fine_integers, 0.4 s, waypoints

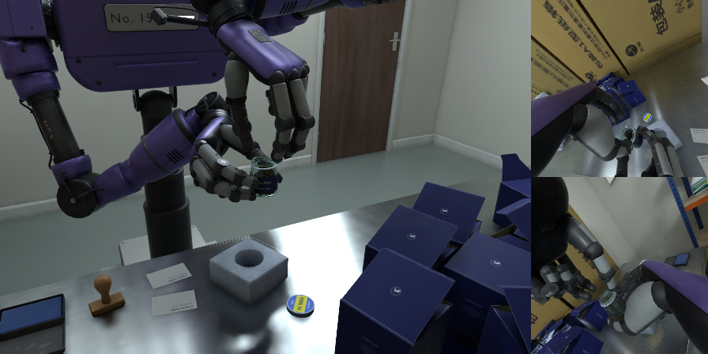R 691 84 962, 86 39 -31, 42 -91 0, 51, tips 25 43 218, 41 120 219, 11 120 219, -18 74 98, -39 73 89. L 705 88 1046, 5 1 -100, -91 -41 -5, 64, tips 26 -37 218, 42 -127 219, 11 -127 220, -17 -70 116, -37 -69 104. Camera 1380 -228 1305, -83 39 -41, 43 90 0
69089,8395,96228,-23069,-5085,-16725,5074,2545,4314,21777,4147,11987,21907,1098,12027,21937,-1777,7448,9788,-3879,7335,8880,70488,8813,104554,-26063,16802,-553,6397,2602,-3685,21781,4182,-12658,21928,1141,-12746,21960,-1750,-7041,11566,-3704,-6855,10384

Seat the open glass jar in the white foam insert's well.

69124,8394,96204,-23098,-5072,-16742,3585,2785,7017,21164,3955,10672,21654,1081,10780,21576,-1831,7424,9821,-3773,7271,8935,69955,8793,101807,-26231,16902,-10,6396,2603,-3647,21784,4185,-12660,21930,1144,-12749,21961,-1767,-7059,11511,-3677,-6883,10336
